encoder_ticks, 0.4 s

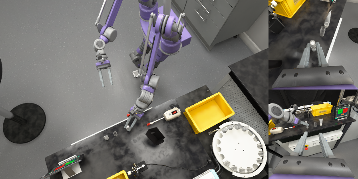R joints -32 34 119 63 47 112, 486 340 169, 19 91 -37, 95 -27 -18, 42. L joints 43 32 134 22 40 157, 476 610 46, 63 35 -69, 48 -88 0, 20. Torso joints 281. Camera 563 846 1208, -18 -36 -92, -90 43 1
1684,2431,3404,2759,2579,3325,42,2541,2416,3571,2299,2505,3832,20,281

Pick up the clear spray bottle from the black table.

1684,2431,3404,2759,2579,3325,42,2540,2416,3571,2299,2505,3832,42,281
